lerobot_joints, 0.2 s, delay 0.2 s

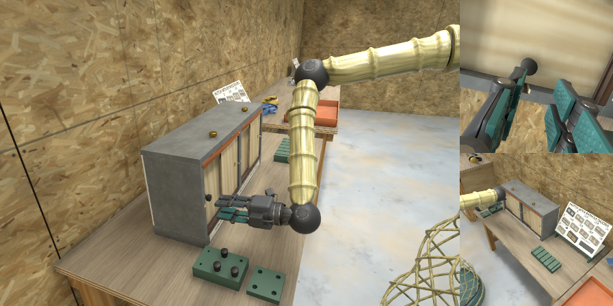R joints 80 11 52 93 -1 96 40, 827 26 161, 97 -21 -12, -12 2 -99, 32. Torso joints 798. Base. Camera 703 652 632, 15 -90 -42, -99 -16 -1
{"j1.pos": 80.2, "j2.pos": 11.2, "j3.pos": 51.8, "j4.pos": 93.4, "j5.pos": -1.4, "j6.pos": 96.0, "j7.pos": 40.1, "grip.pos": 29, "t1.pos": 798.2, "forward.pos": 0.0, "left.pos": 0.0, "turn_left.pos": 0.0}

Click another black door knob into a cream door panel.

{"j1.pos": 80.2, "j2.pos": 10.7, "j3.pos": 58.5, "j4.pos": 93.8, "j5.pos": 13.0, "j6.pos": 87.7, "j7.pos": 33.9, "grip.pos": 29, "t1.pos": 798.2, "forward.pos": 0.0, "left.pos": 0.0, "turn_left.pos": 0.0}
